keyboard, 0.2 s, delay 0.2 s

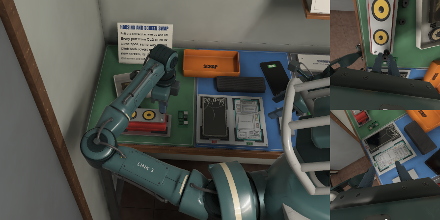R 325 874 724, -55 81 20, 36 1 93, 57. L -6 921 766, -1 100 1, 26 -1 97, 16. Base. Camera 1010, 0 77 63, 100 0 0

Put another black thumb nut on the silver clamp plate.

L> a2 f1 s9 q15 x8
